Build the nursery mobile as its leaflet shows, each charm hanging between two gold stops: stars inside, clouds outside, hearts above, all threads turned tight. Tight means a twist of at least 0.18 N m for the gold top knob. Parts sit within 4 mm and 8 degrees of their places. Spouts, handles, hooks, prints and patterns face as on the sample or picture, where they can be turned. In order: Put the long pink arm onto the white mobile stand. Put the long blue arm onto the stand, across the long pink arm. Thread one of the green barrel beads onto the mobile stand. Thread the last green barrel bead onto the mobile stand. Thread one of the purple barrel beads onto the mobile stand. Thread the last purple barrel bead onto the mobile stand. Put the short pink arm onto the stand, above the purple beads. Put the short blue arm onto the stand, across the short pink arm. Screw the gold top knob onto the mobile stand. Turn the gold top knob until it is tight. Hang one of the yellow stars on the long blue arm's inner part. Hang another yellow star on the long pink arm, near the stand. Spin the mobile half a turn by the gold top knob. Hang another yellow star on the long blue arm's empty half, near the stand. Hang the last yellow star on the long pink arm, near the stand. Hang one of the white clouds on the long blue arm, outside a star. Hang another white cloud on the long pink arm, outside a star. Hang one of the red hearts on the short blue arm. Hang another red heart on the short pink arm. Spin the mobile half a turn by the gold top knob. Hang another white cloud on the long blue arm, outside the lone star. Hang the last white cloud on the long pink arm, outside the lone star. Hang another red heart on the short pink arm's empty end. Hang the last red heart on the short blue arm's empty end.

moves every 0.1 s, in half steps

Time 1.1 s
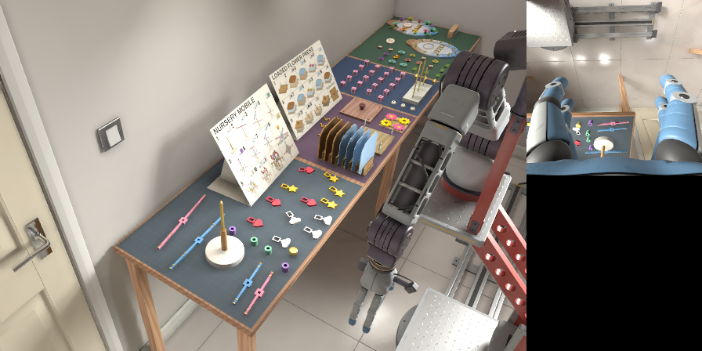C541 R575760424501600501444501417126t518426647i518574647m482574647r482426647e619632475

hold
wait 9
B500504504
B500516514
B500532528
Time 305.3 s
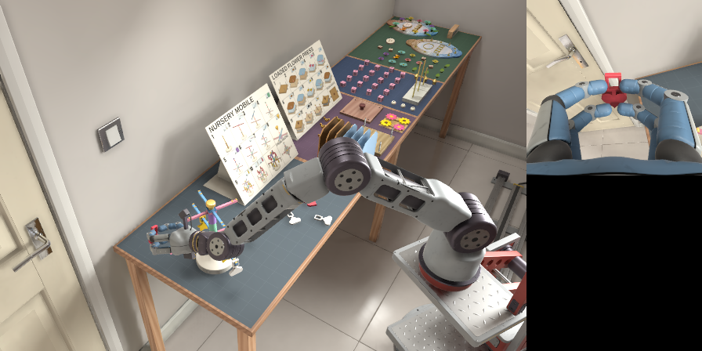C541 R431766480416533544554532578015t518484632i518515632m482512630r482488630e552682463

R630536476519538492500r500501500
R633528484521536490500i500495498m500499499
R634518492523536488500t500504498i500494497m500498499r500502499
R632510498521534486500i500493497r500502499
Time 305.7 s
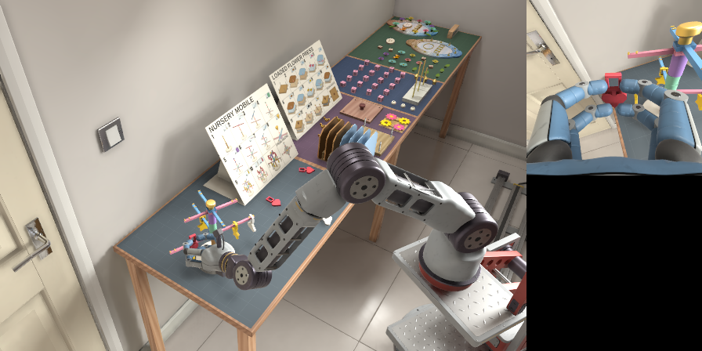C541 R458771479432529567573517566015t518484632i518515632m482510629r482490629e557678452

R623502503521532484500
R609498506519528484500i500494497
R585496512517524486500
R562494523513518489500t500503498i500495497m500501500r500499500
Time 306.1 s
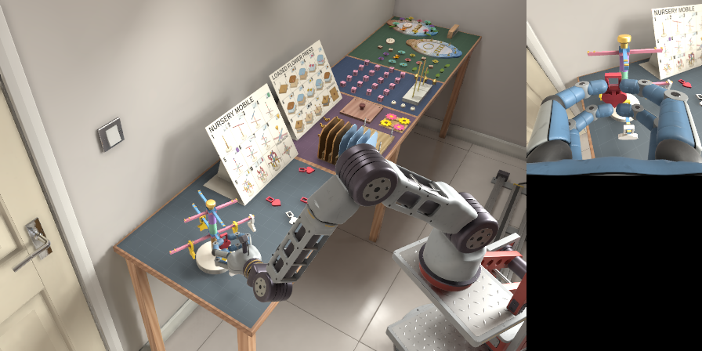C541 R479770481448526581584502554015t518484632i518515632m482510629r482491629e561674446

R527498528507512493500i500495498m500501501r500499501
R500500528i500496498r500498501
R490502519m500501501
Rt500502499
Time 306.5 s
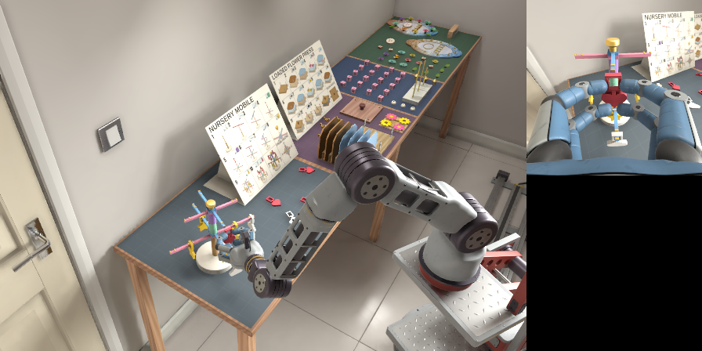C541 R481770485451525584586499551015t518484632i518515632m482511630r482489630e561674448

R498500500
hold
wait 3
Rt500503498
hold
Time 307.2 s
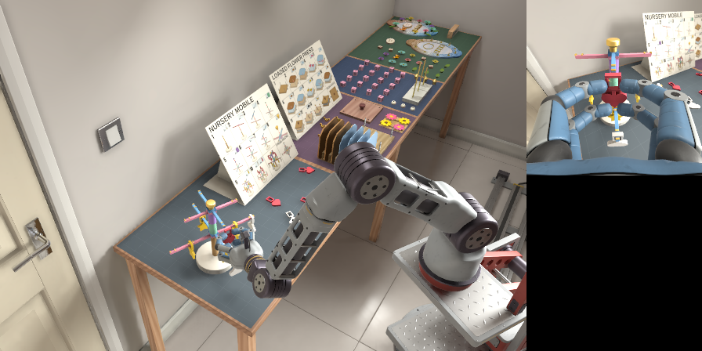C541 R480770485451525584586499551015t518484632i518515632m482511630r482489630e561674448

hold
R497500508502498502500i501495498m500499500r500501500
R492500519502496504500
R487500529i501495497m500499499
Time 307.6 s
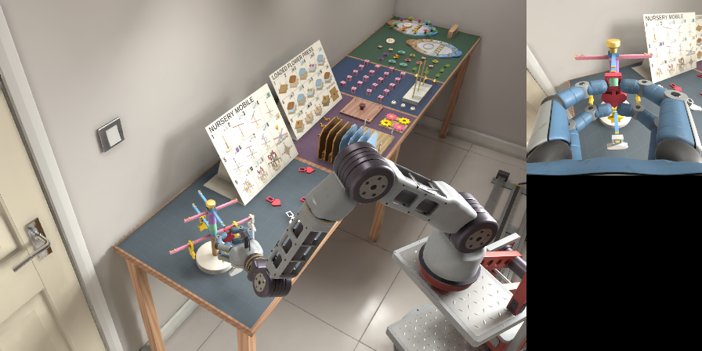C541 R480770486450524583586499551015t518484631i518515632m482511630r482489630e560675449

R483500532
R482500526i501495498
R488502519i501496498m500501501
R497504508i501496498
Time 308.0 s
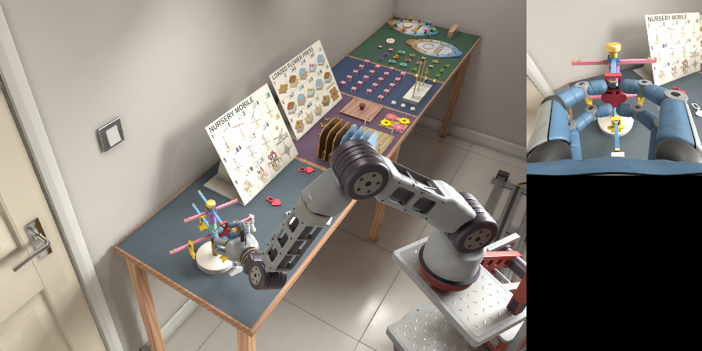C541 R477770492449523583585500552015t518484631i518515632m482510629r482490630e559675453

R500506504t500503499i501495498
R502508500i501496498r500499500
R500508500i501496498
Rm500501500
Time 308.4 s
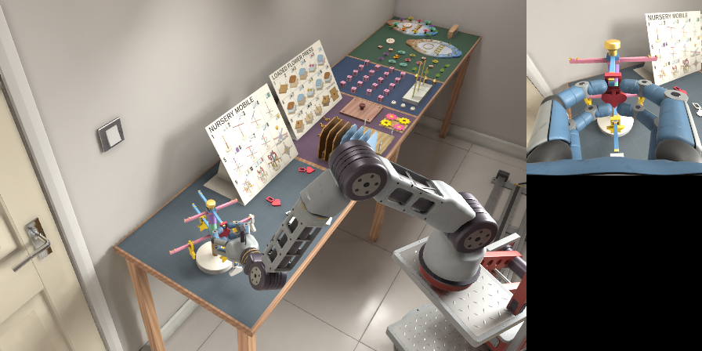C541 R477771493449523583585500552015t518484632i518515632m482511630r482489630e558676453

hold
hold
Rt500501499i500498499
Rt500500499i500499500m500499500
Rt500499500i500501500m500501500
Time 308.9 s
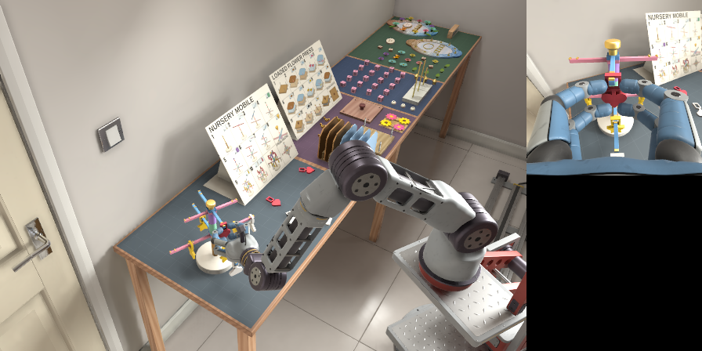C541 R477771493449523583585500552015t518484632i518515632m482511630r482489630e558676453

Rt500499500r500499500
Rt500498500i500502500m500502500r500498500
Rt500496499i500505499m500507500r500493500
Rt500494499i500507499m500510500r500490500
